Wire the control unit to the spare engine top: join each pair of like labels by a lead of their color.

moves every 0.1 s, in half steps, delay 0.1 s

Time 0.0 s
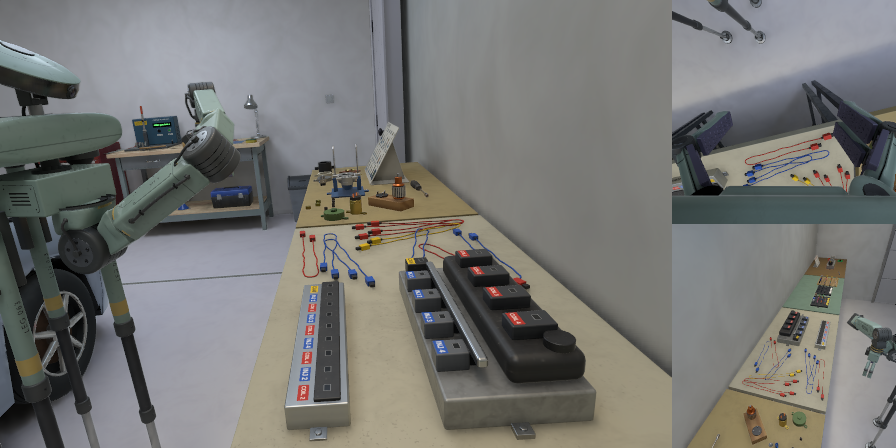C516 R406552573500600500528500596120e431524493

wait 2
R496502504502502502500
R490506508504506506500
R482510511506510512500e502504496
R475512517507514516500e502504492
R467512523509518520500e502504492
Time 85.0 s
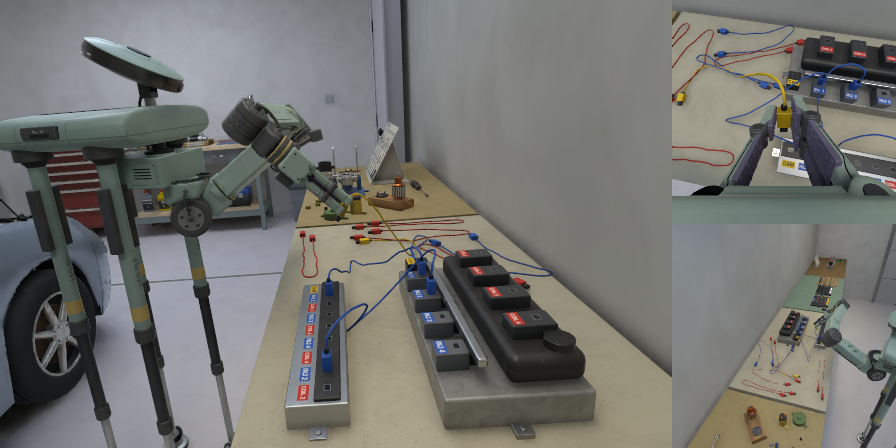C516 R495553476573567511515500401018e467519558

R469574483503516466500e521530475
R474578491503514464500e511516470
R478576495503512464500
R482572499501508466500
R488558500501504474500
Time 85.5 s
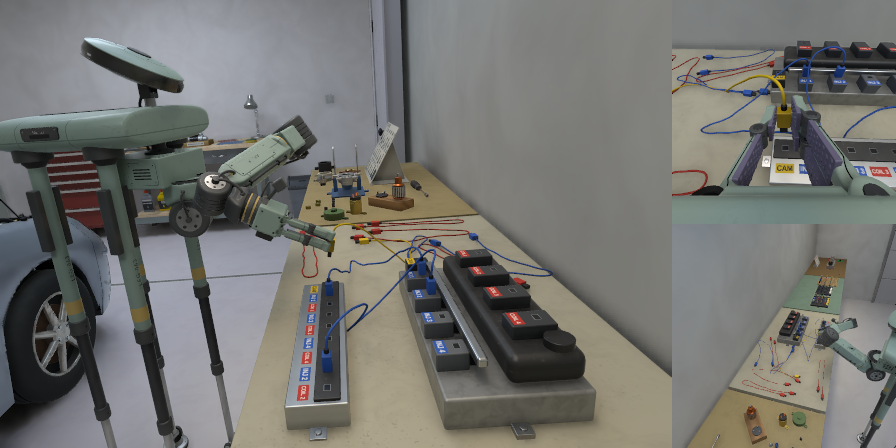C516 R488573473592540502502500400018e471524548

R492538500501502484500
R496520500
R498506502500500498500
hold
R500500500
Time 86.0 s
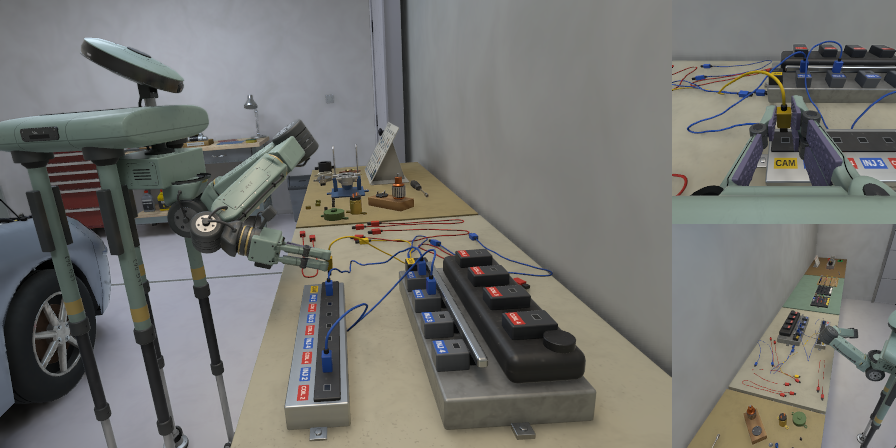C516 R486580473596529500500500400018e471526543

hold
hold
R498510496500500498500
R498520494
R498524494498500498500
R500522498
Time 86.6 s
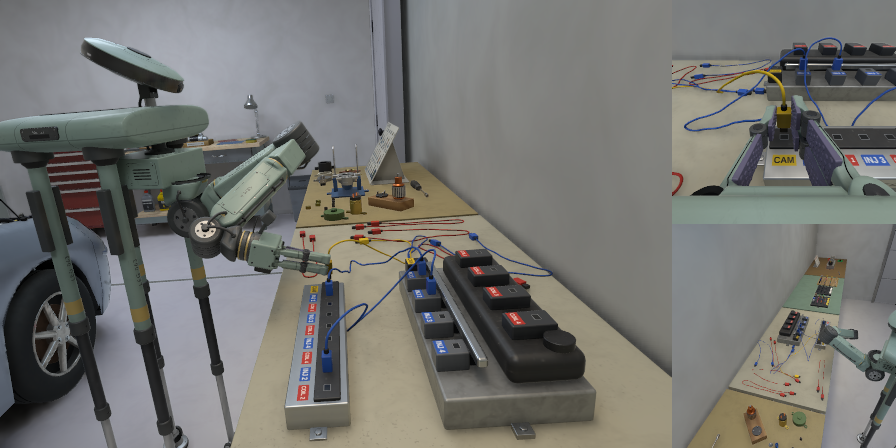C516 R486583472596528500501499400018e472528541

R500518500
R500514500
R500514500
R502518502502500502500
R504524502
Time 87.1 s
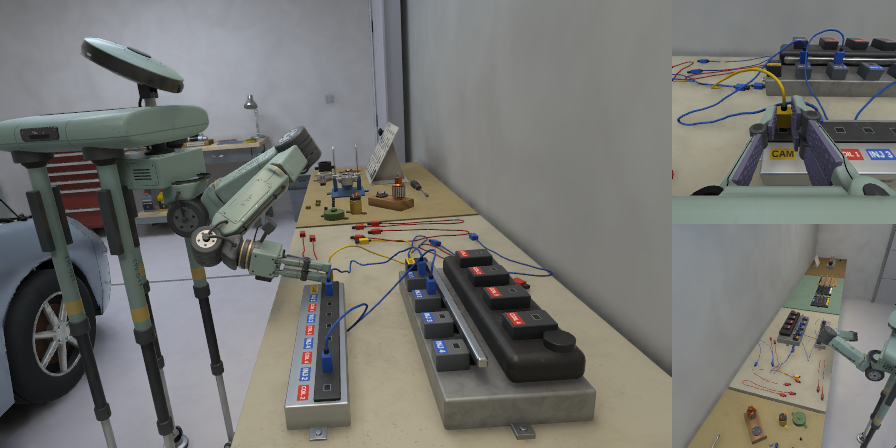C516 R486587472596528500500500400018e473530539

R508530502502500506500
R510534504
R512534504504500508500
R512534504
R512532504
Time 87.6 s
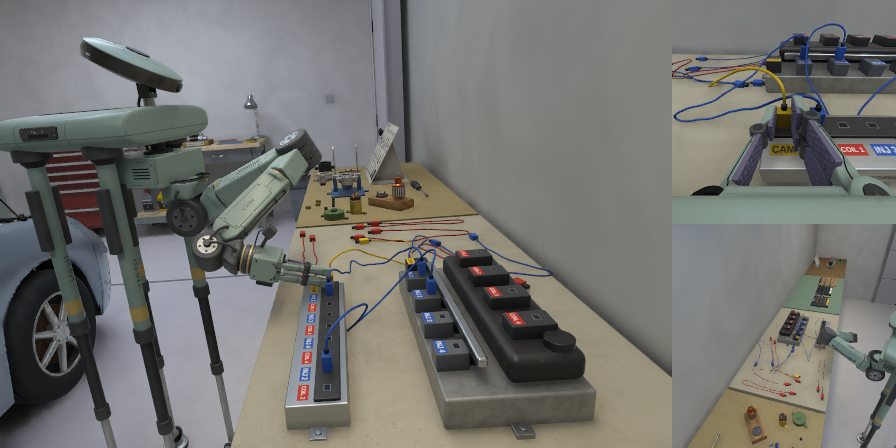C516 R486589472596528500500499400018e474532538

R508522502504498508500
R504512500502498506500
R502506500502500504500
R502500500502500502500
R502498500
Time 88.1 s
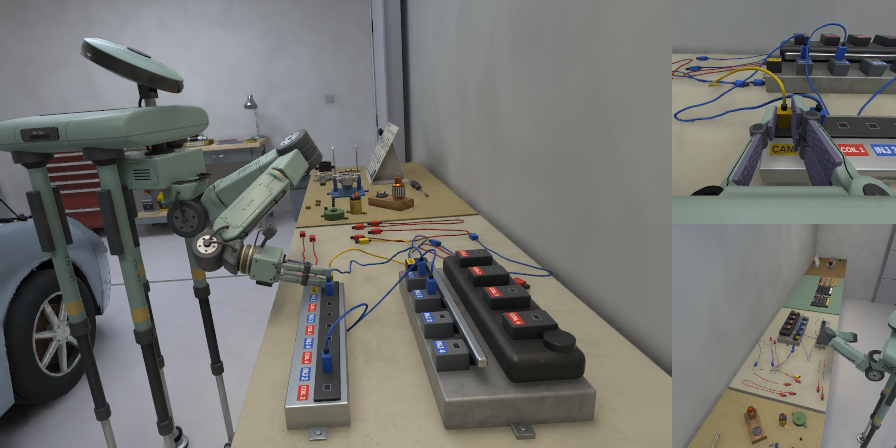C516 R486589472596528500501499400018e474532538

Re496492498
R500498500
R500498500500500498500
hold
hold
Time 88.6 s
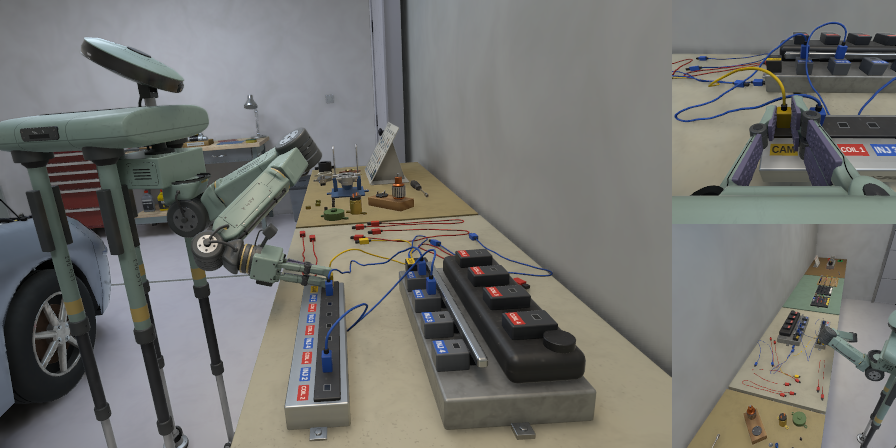C516 R486589472596528500501499400018e473531538

R500498500500500500513
hold
R500502500
hold
R498502500
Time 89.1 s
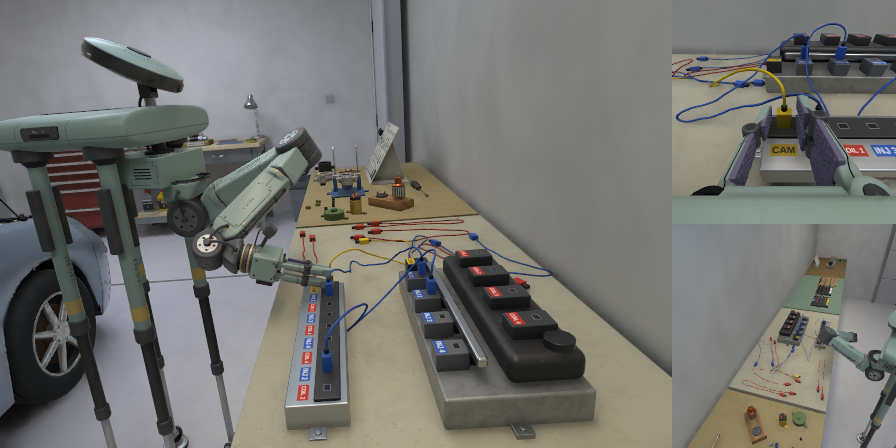C516 R486589472596528500501499400031e473531538

R490496500e492490492
R478492499500500502500e486478488
R460478499500500510500e482472493
R448462498499498520500e484472505
R450442498499492528500
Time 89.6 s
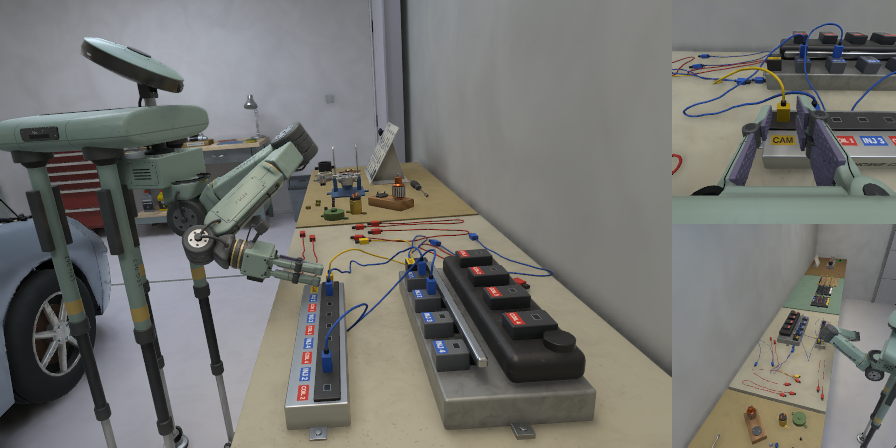C516 R478584472594535501501499400031e470526537

R462428499499488534500
R478420501499486538500
R496416504497482538500
R522420513497480536500e495486544
R543434523495478534500e496490548
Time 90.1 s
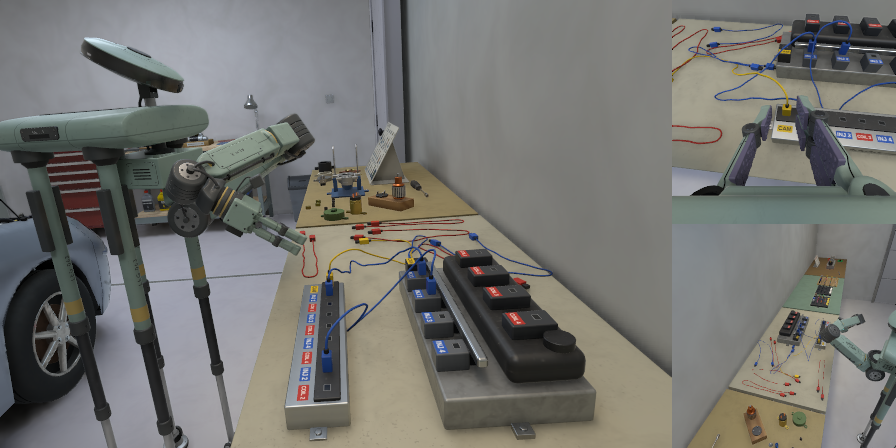C516 R476563473575565512516500401031e469521546

R561448532493476532500e500498550
R571460536493476530500e503506544
R575470537493474530500e503510538
R577476539491472528500e503510532
R577482541489472528500e505510528
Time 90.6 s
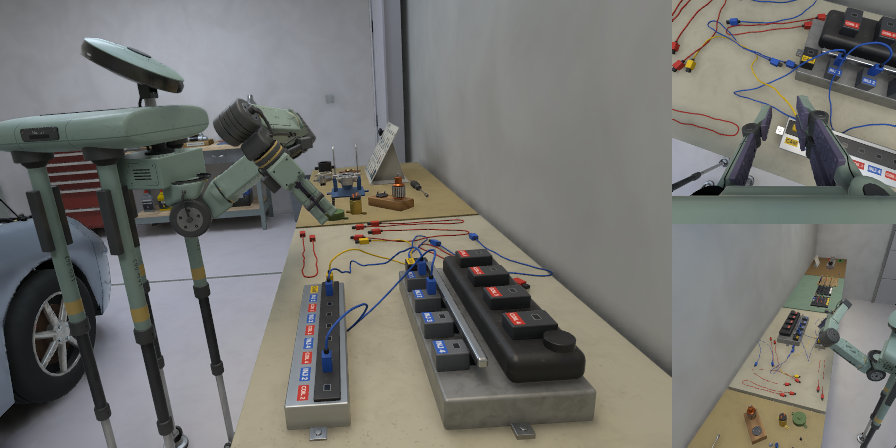C516 R494554483549584521539500408031e469522557

R577486541487472526500e505510524
R577486541487472524500e503510516
R579488541487472522500e504510512
R577492541485470522500e504510508
R577498543483470519500e508512504
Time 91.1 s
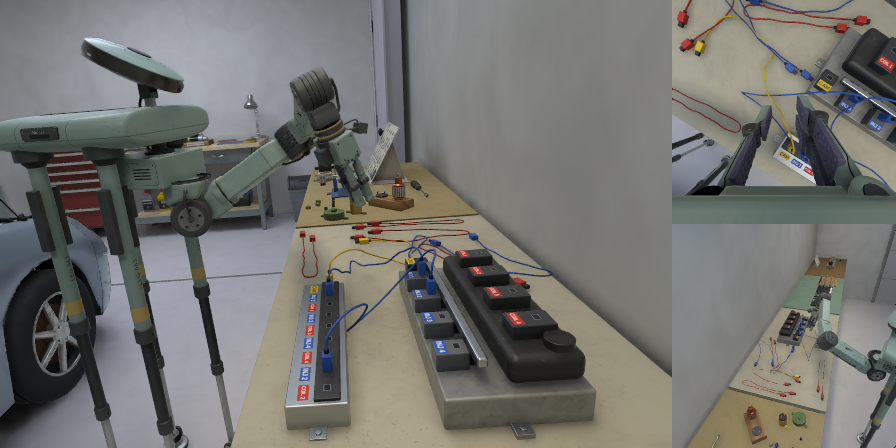C516 R514551494523595519562501422031e471525561

R575508541483470519500e510520502
R575518541481470517500
R571534538481470517500
R561546534481470515500
R551558530480468513500
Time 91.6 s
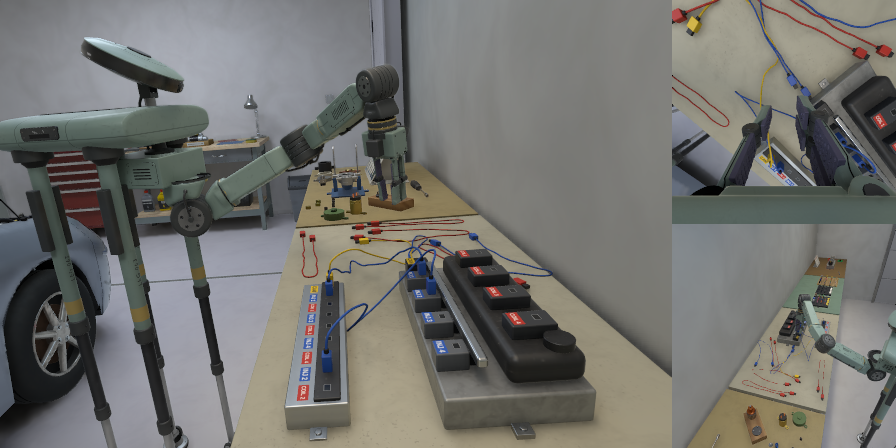C516 R532558504503600506581501441031e474532561

R543568525480468511500
R531578519478468511500
R520580513478468511500e508548546
R510582508478468509500e500542558
R504580506478468507500
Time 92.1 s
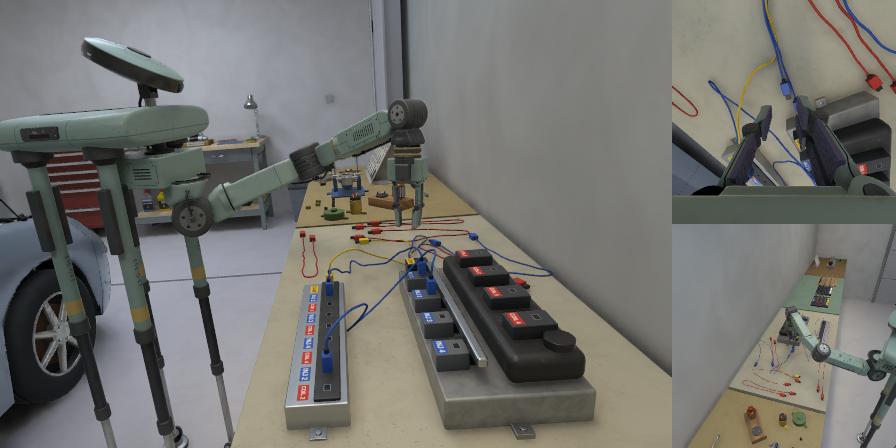C516 R538577507495599488593501464031e477544571

R500576504478470505500
R500566504480472505500
R500544502486482504500
R500528502492490502500
R500512500
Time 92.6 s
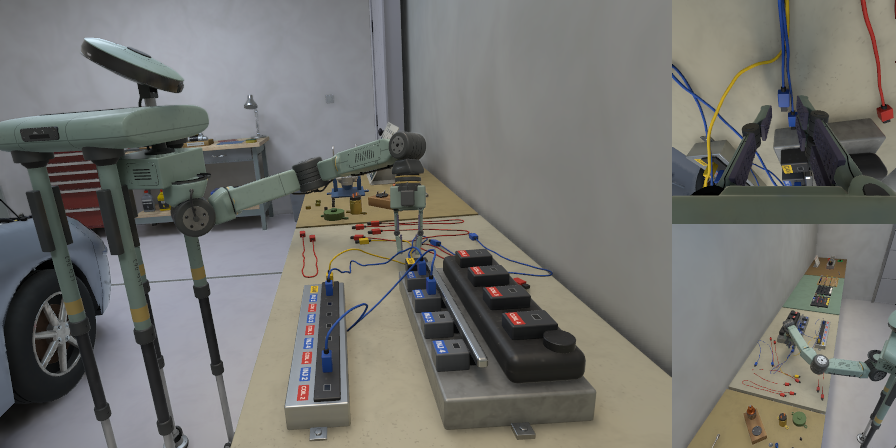C516 R538591508495596473599501483031e476555583

hold
R500500500
hold
R500500496
R503500472500498500500
R508500448500496500500
R510502436500490500500
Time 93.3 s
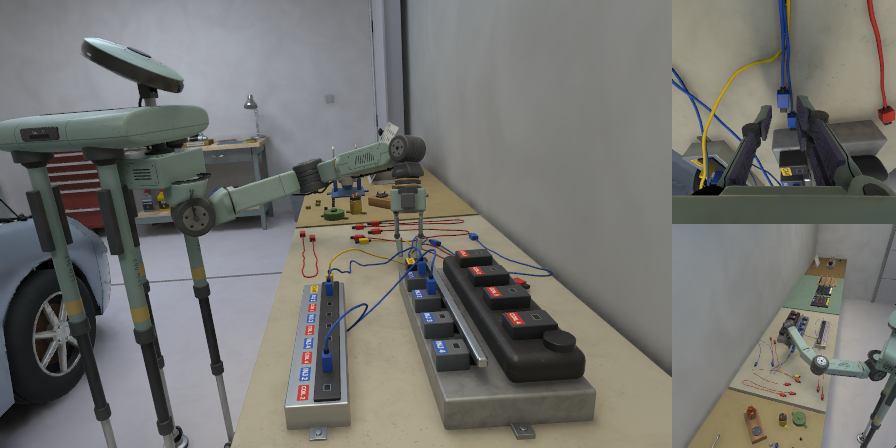C516 R539592505495596472599500485031e477555579

R508502444500486498500
R503500468500490498500
hold
R502500500500498500500
hold
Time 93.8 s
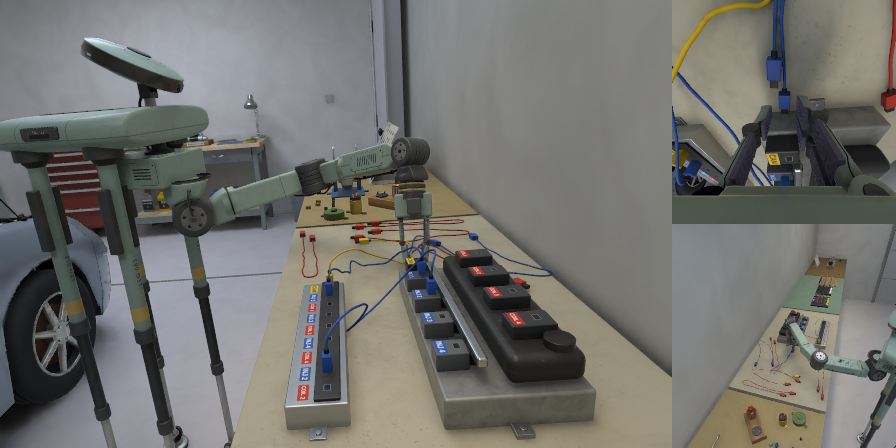C516 R540592495498596473600500492031e479554574

R500504500
R500518500
R502536500
R502542500500498500500
R500538500
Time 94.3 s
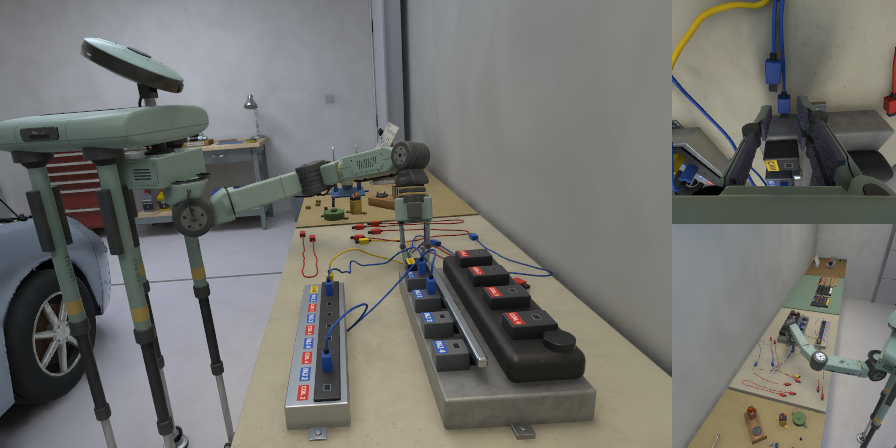C516 R540597495498596473600500492031e479557575

R500526502
R500518500
R500508500
hold
hold
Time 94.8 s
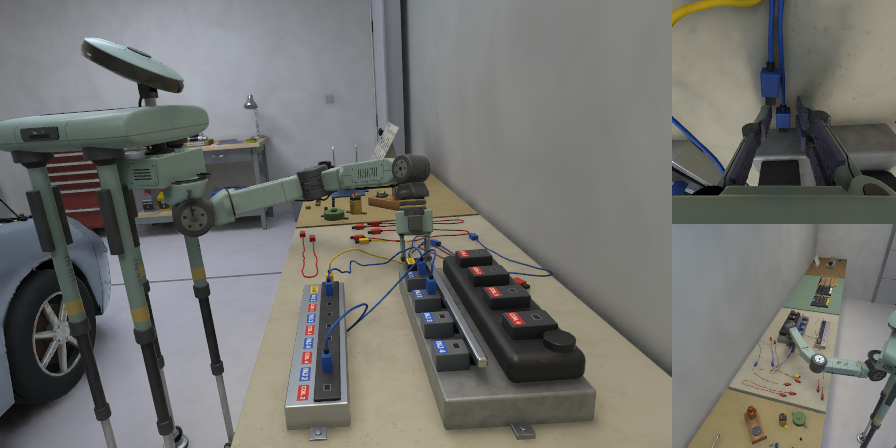C516 R540602495498596472600500493031e479559576

R500500500500500500469
hold
hold
hold
hold
hold
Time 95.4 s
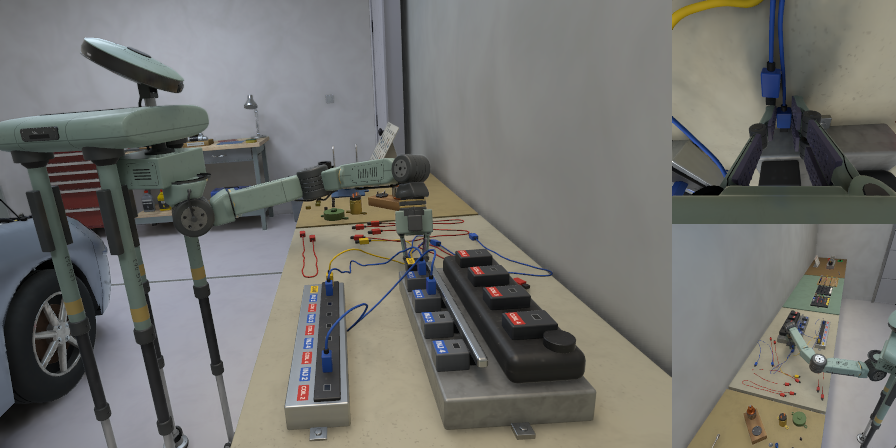C516 R540602495498596472600500493018e479559576

hold
hold
R500494500
R500484502
R500466502502504500500
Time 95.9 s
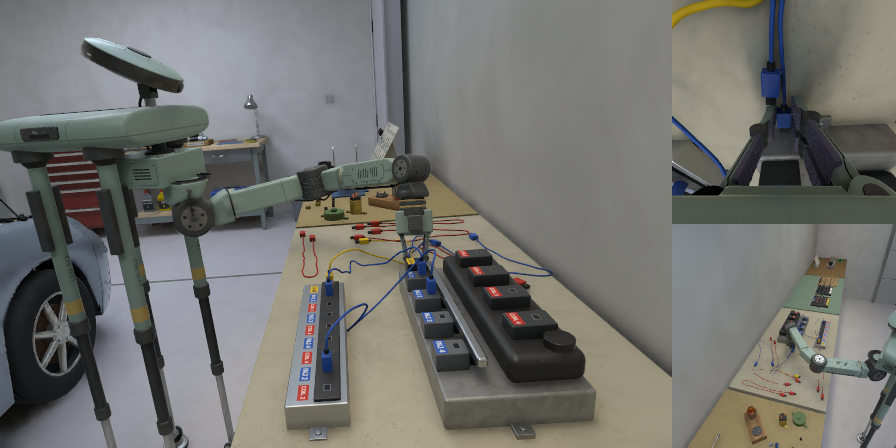C516 R540601495498596473600500493018e479558576

R500446504504510500500
R500430504506520500500
R500420506510528498500
R500418504512536496500
R500418502514538496500
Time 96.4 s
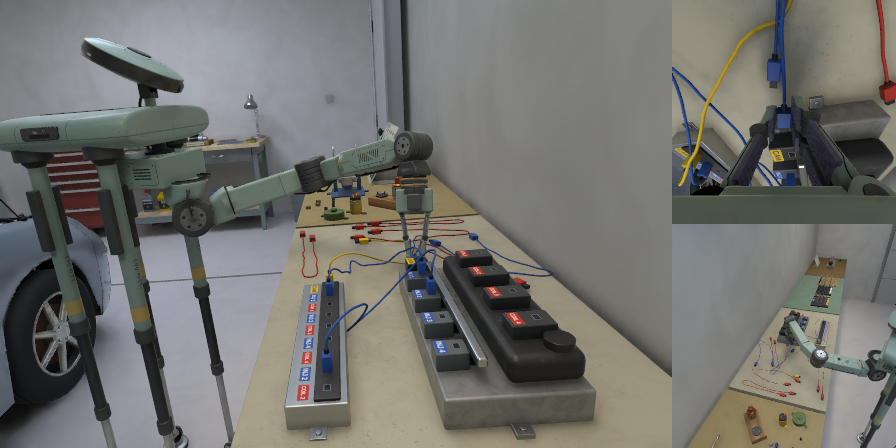C516 R540583497495598480596500474018e479548567

R500418502516538495500
R496420500516536493500
R490418494516536491500
R484420485518534489500
R479426475518534487500
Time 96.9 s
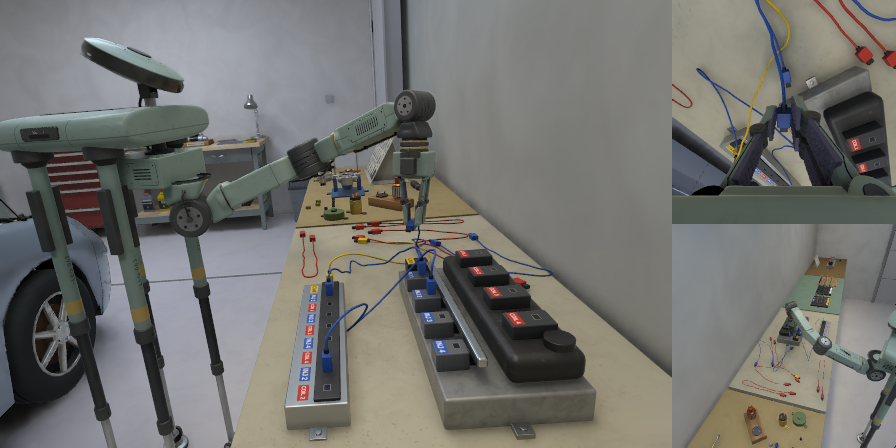C516 R538561496497600496583500444018e476534552

R471432467518532487500
R465442459519532485500
R458452447517532483500
R452466440517532481500
R450478436517530479500
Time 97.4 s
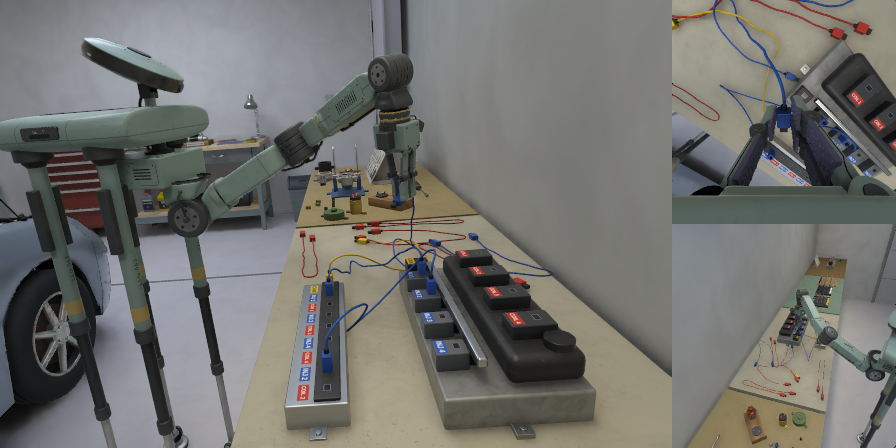C516 R529547484513599510563500422018e471525543

R448486432517528477500
R446494432515526476500
R446500432513526474500
R448504434513526474500e491492482
R446506434513526470500e495496478
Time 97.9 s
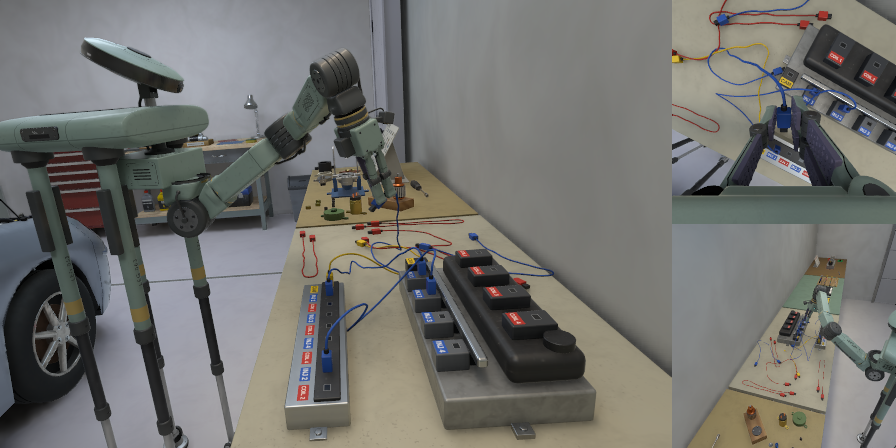C516 R515546467538591518542500409018e467520538

R446510434511524470500e495500474
R444516436511522468500e493500472
R446522436509520468500e493502468
R448530440509520466500e495504468
R448542446507520466500e503520464
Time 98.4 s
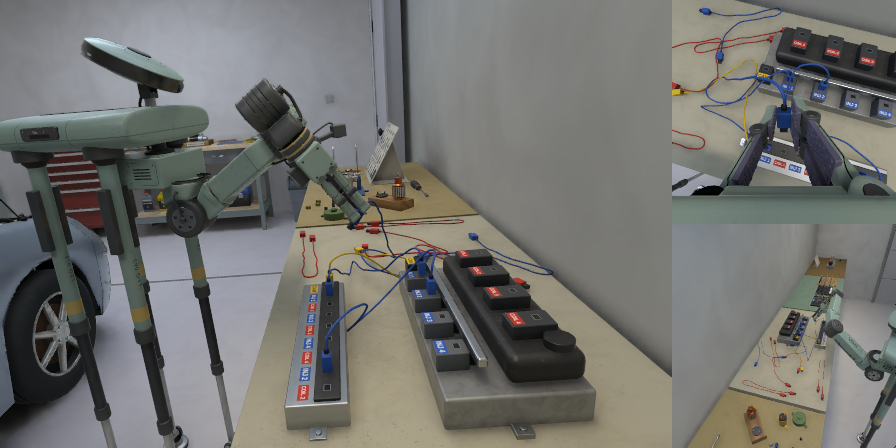C516 R501551450566574516523500403018e465520530

R450552452507518464500e507530464
R455558460505516464500e505526464
R461566469505516464500
R465576477503516464500
R472578485503514464500
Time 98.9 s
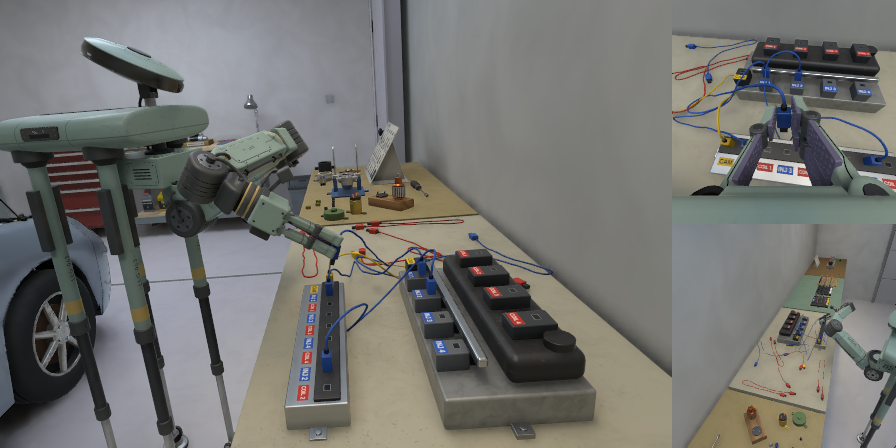C516 R491565441586550508509500400018e466526521

R480570493503512468500
R486556500501508474500
R492538502500504486500
R496522502500502494500
R498508500
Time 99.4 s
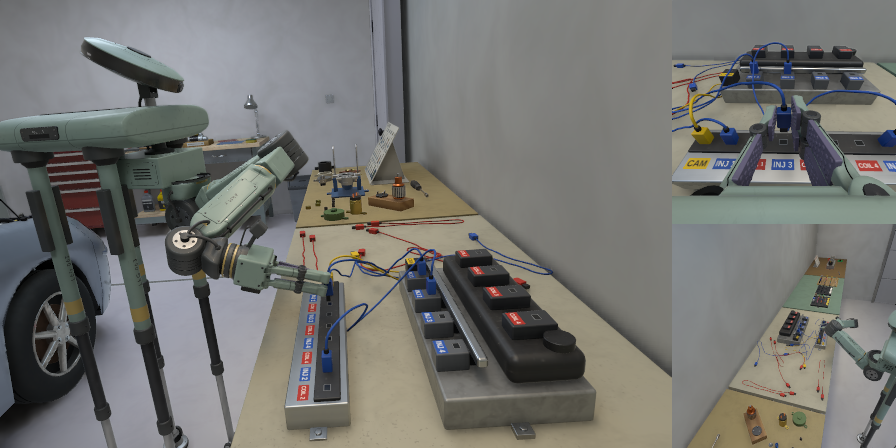C516 R486579440596530501501500400018e466531515

hold
R500498500500500500500
hold
R500504500500500498500
R500514500500500496500
R500520500500500496500
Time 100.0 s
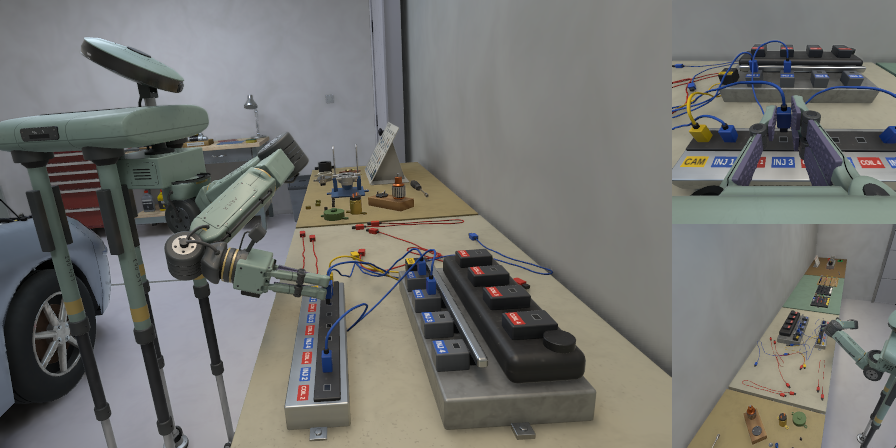C516 R486581440596528501501500400018e466532514

R498520500
R498520500
R500516500
R502514500
R502516502
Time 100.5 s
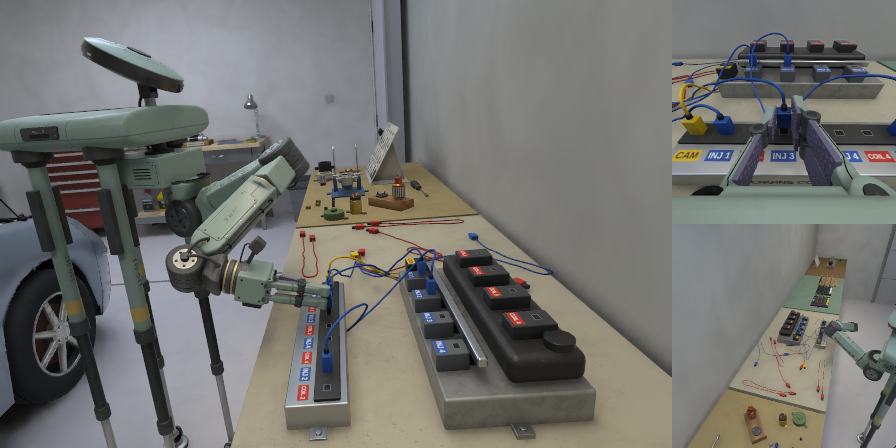C516 R486585440596527501501500400018e467534513

R502522502502500502500
R506530502504500504500
R510534504504500506500
R512540506504500508500
R514538506
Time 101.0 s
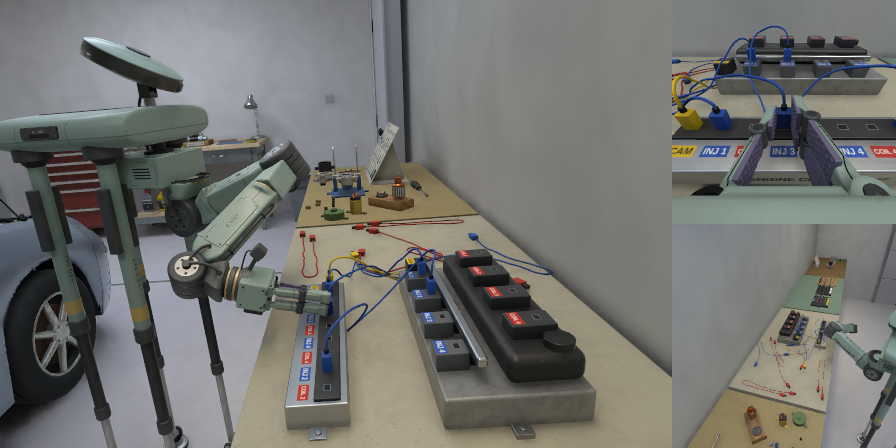C516 R486589440596527500500500400018e468537512

R514536506506498508500
R512530504506498508500
R506518502504498506500
R504508500502500504500
R502500500502500502500
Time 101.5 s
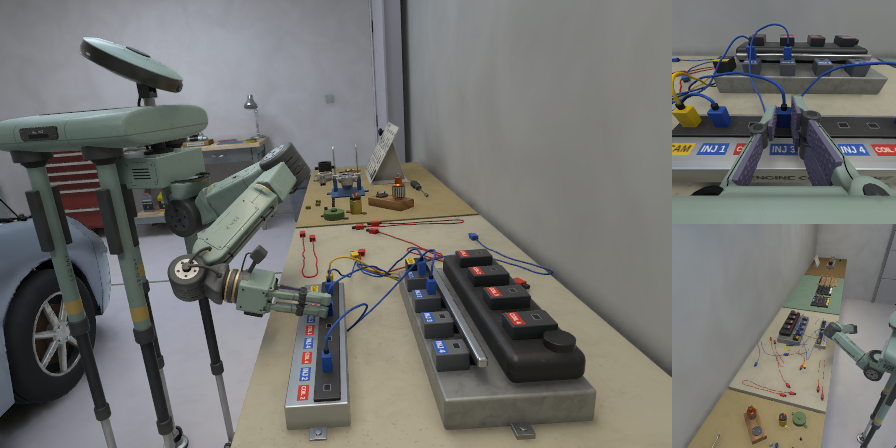C516 R486589440596527501501499400018e467537512

R500496500
hold
hold
R500496500500500498513
hold
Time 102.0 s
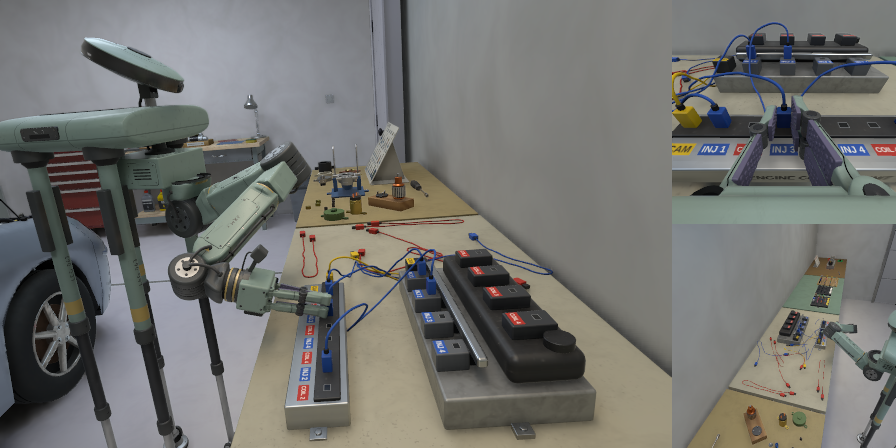C516 R486589440596527501501500400020e467536512

hold
hold
hold
hold
R496500502
R486496502
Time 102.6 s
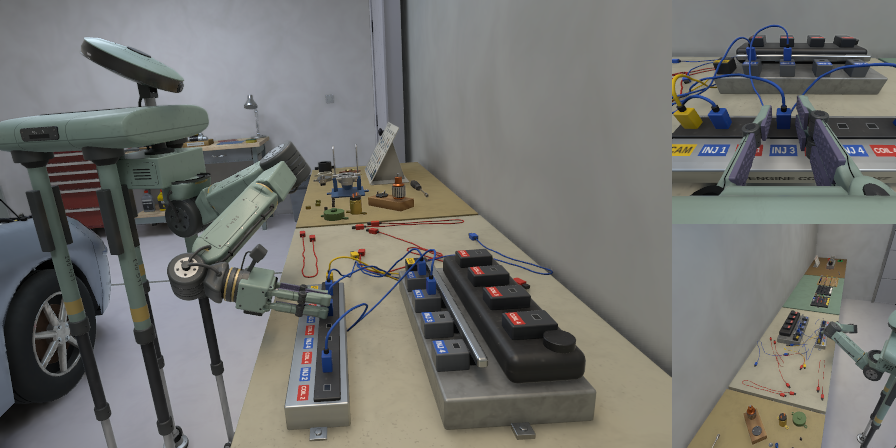C516 R486589440596527501501500400031e467536512

R472486499500498506500
R454474498500498514500
R450458498499496524500
R454442498499494532500
R468430499499492538500e491466520
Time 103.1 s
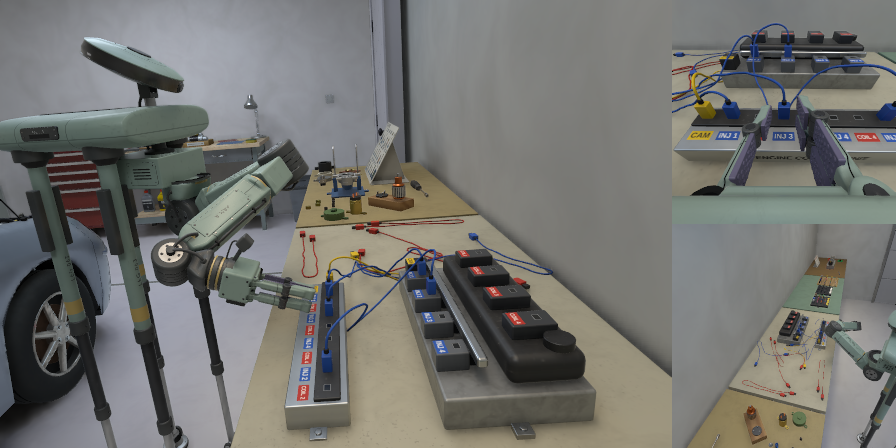C516 R477582440592538503503500400031e466533512

R480422499499490538500e491462524
R498420508497486536500e493466526
R517426521497484536500e499472534
R533440533495482534500e505478542
R545452542493480532500e508484546
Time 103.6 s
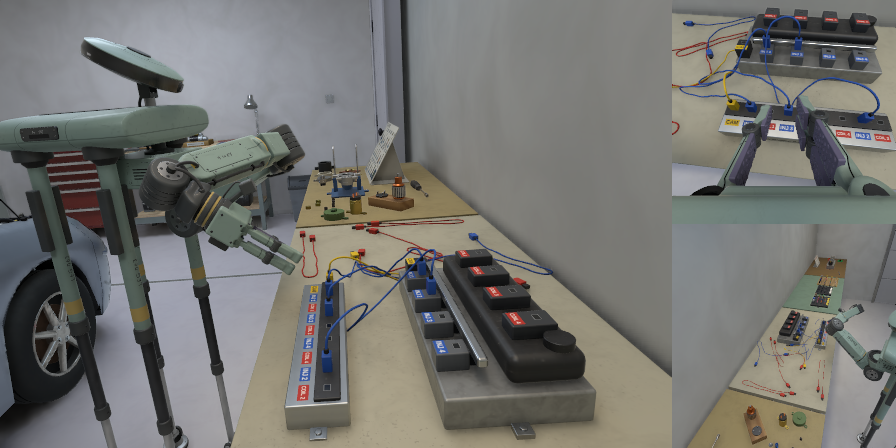C516 R476561443572569511516500401031e465525521

R552462550493476530500e510488548
R556472552493474528500e511492544
R558478552493472526500e509494542
R558482554491472524500e509496540
R558486556491470522500e507496538
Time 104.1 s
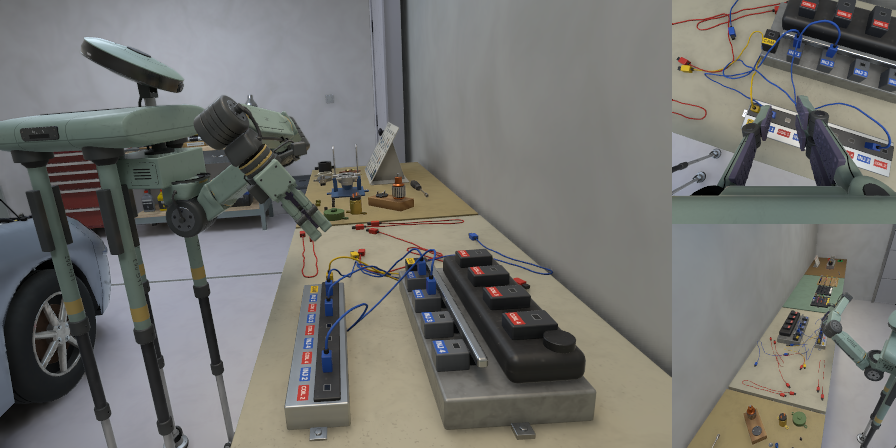C516 R489554455550584519536500407031e468522532

R556488554491468520500e505496534
R558490554491466518500e503496530
R558490554490466514500e501496528
R558490554490464512500e501496526
R558490556490464512500e501496524
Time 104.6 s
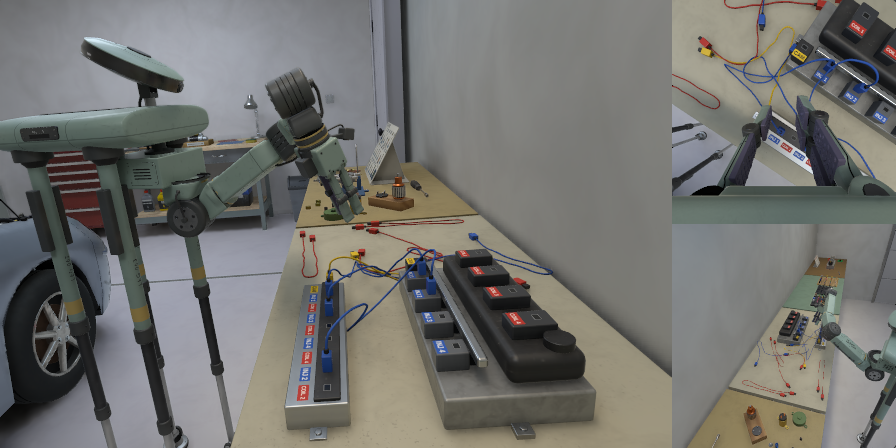C516 R504551469529593522562500421031e468522540

R558492556492464510500e499494520
R556494554492464506500e499496516
R558494556492462506500e500498514
R556498556492462504500e502500510
R558504558494460504500e504504508
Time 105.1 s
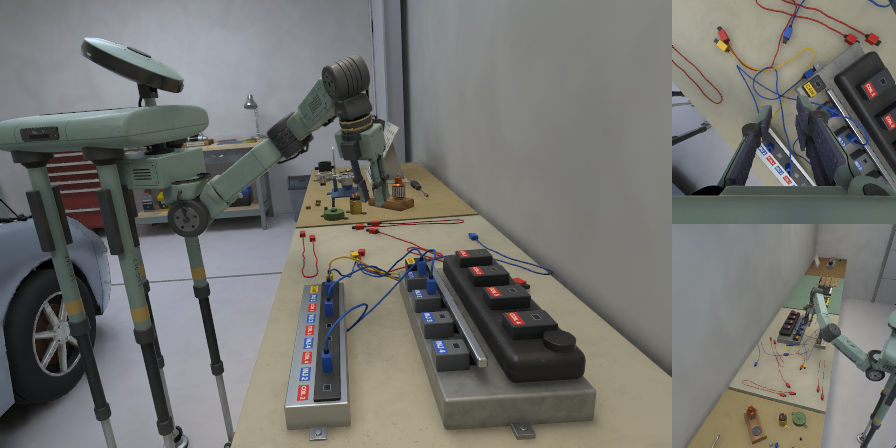C516 R521549486513597522586500449031e468521545

R554510554494462502500
R552520552494462502500
R550534550496462502500
R545548542496462500500
R533560531498462500500
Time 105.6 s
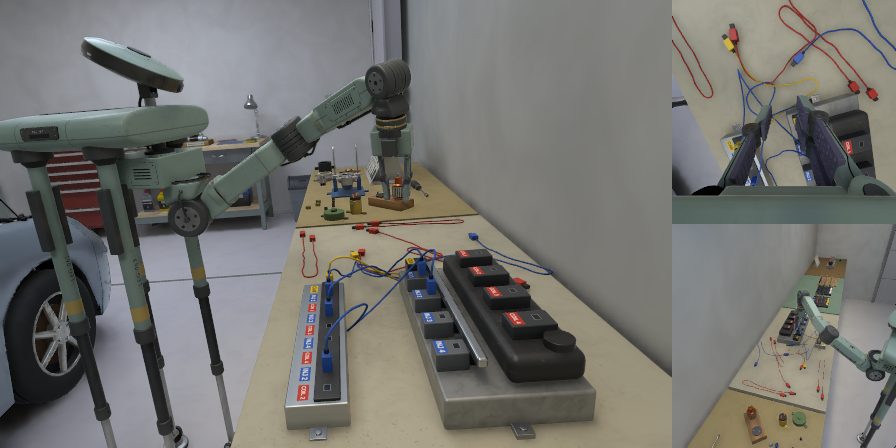C516 R534556499503598520598500482031e472526547

R521564521498462500500
R512562510498466500500
R504550504498474498500
R500532500498484498500
R500518500500492500500
